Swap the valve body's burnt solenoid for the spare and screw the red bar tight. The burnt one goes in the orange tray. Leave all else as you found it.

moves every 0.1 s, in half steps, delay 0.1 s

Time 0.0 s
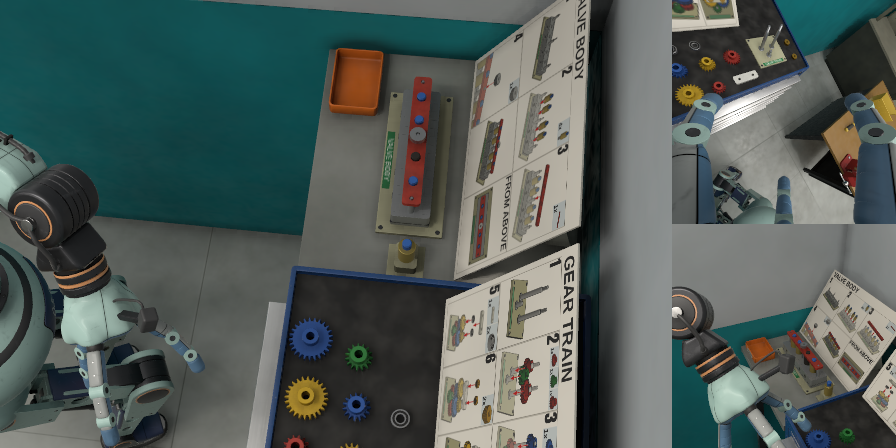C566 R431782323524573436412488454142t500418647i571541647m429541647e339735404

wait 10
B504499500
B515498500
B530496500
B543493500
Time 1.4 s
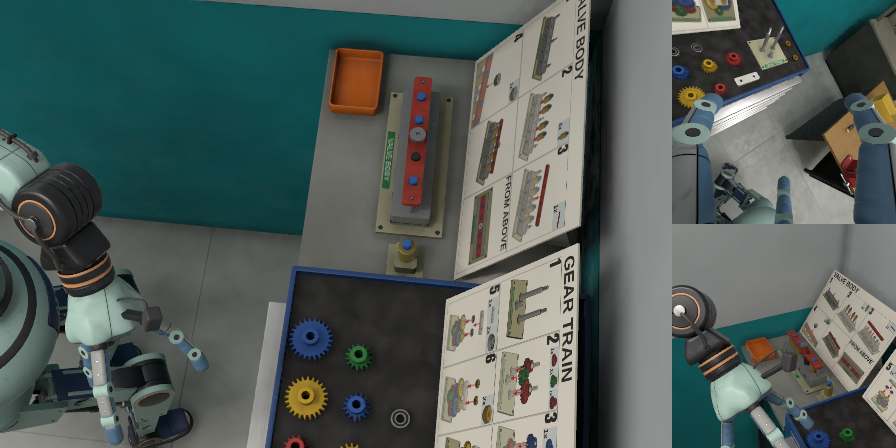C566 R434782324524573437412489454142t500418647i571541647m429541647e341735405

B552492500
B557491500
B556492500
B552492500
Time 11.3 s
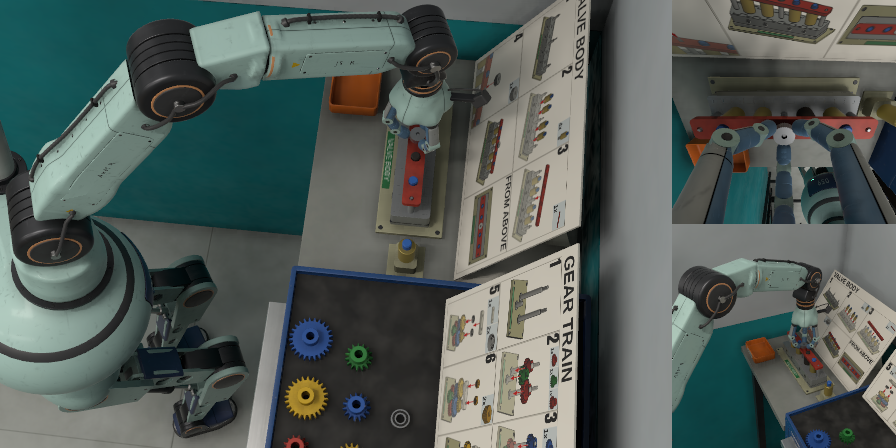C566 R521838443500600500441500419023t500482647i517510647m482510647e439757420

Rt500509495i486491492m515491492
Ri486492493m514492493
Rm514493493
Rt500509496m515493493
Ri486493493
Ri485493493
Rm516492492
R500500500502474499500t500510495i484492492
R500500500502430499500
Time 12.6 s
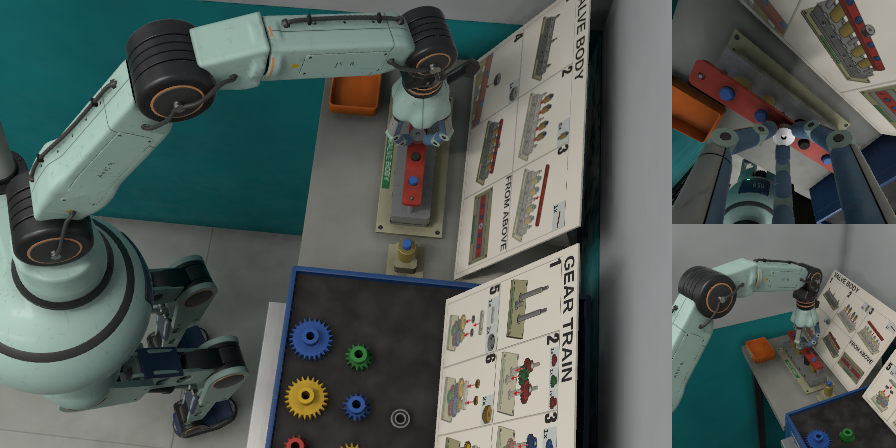C566 R521838443500600500513500401020t500482646i514510647m483508647e439757420

R500500500500390500500m520493490
R500500500500390500500
R500498500500392500500
R500500500500390500500
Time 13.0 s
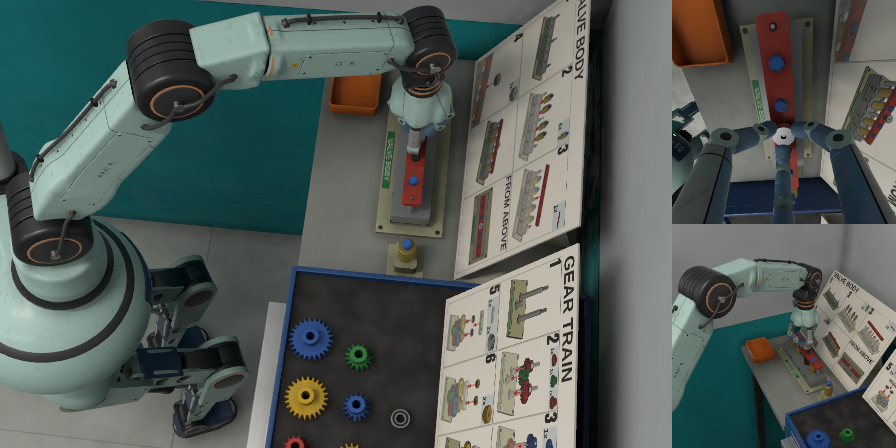C566 R521838443500600500582500442020t500482646i515509647m483508647e439757420

R502500499500390500500
R502500499500392500500
R502500499500390500500
R500500500498390501500t500513494i484489491
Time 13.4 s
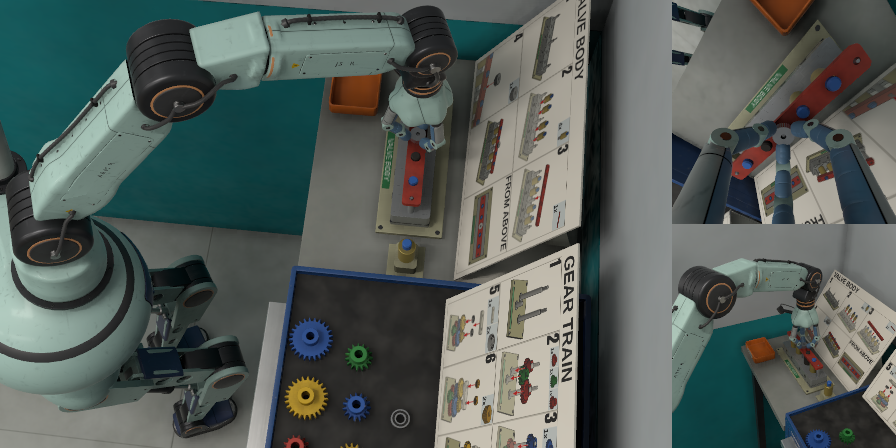C566 R521838443500600500598500521020t500482646i515509647m484508647e439757420

R500500500498392501500
R502500499500392500500
R502500499500390500500
R502498499500390500500
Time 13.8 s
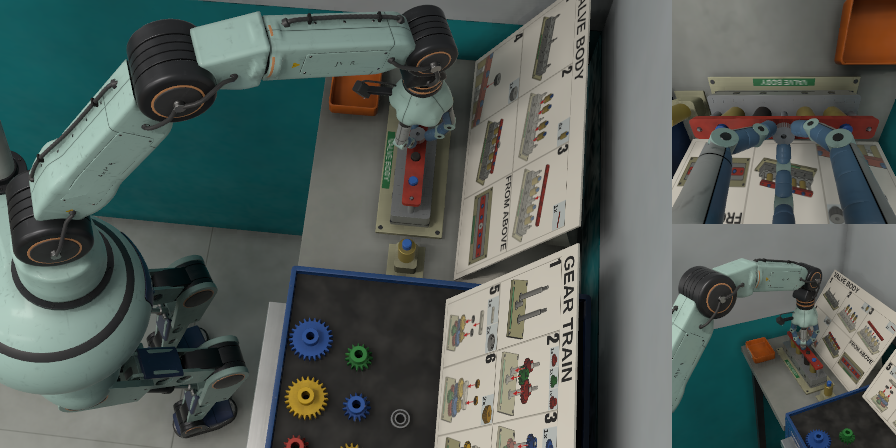C566 R521838443500600500550500586020t500482646i516509647m484509647e439757420

R500500500500392500500
R500500500500392500500
R500498500500390500500
R502500499500392500500
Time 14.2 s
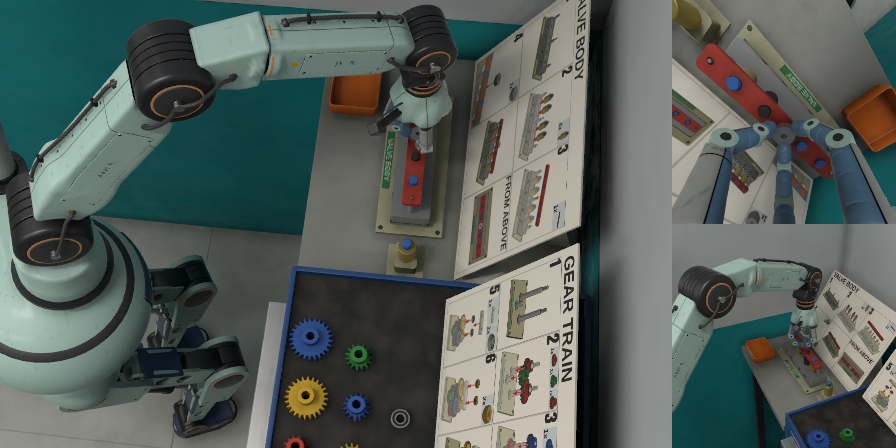C566 R521838443500600500471500596020t500482646i516509647m485509647e439757420

R502500499500392500500
R500498500499390498500
R500500500499390498500
R500500500500390500500
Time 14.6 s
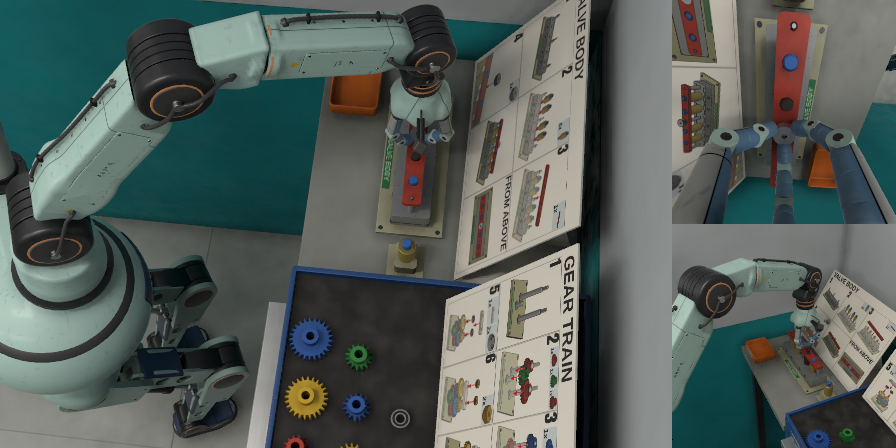C566 R521838443500600500410500543020t500482646i516509647m485509647e439757420

R502500499500416500500
R502500499500460500500
hold
hold
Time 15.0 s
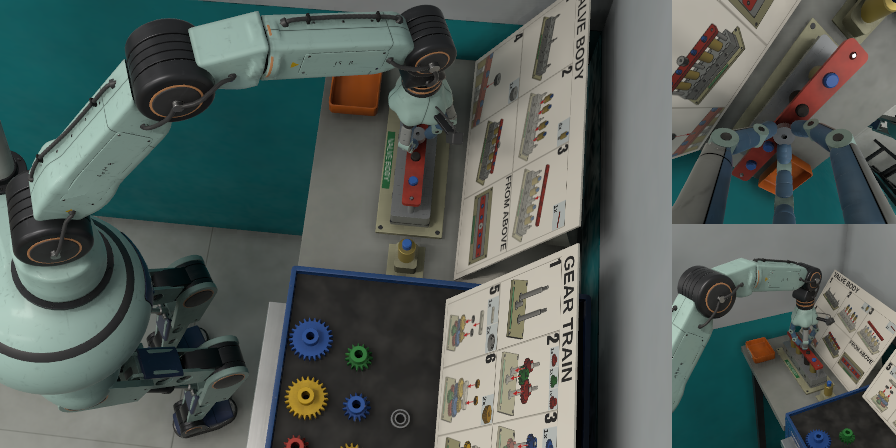C566 R521838443500600500400500495020t500482646i516509647m484509647e439757420

Rt500509496i487492493m514494493
Rt500503499i495497498m505498498
Rt500499500i501500500m499500500
Rt500497500i503501500m498501500
Rt500495500i504502500m497502500
Rt500495500i505503499m496503499
Rt500497500i503502499m497502499
